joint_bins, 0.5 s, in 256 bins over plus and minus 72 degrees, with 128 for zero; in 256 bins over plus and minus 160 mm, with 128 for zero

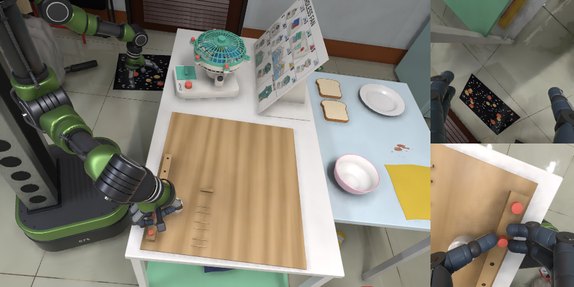R joints 64 -1 110 33 -91 120, 300 -548 823, -5 0 -100, -100 -2 5, 11, tips 0 -15 130, 12 14 131, -12 13 131. L joints 14 1 62 0 -80 1, 419 307 555, 37 11 -92, -89 -25 -39, 126, tips 0 75 145, 12 -74 147, -12 -74 147. Torso joints 611. Base. Camera 258 -885 1578, 28 55 -79, 94 -32 11

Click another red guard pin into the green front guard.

128 128 128 128 128 128 9 128 127 128 128 124 128 128 127 128 128 128 128 128 128 128 255 128 128 128 128 128 128 128 128 128 128 128 128 128
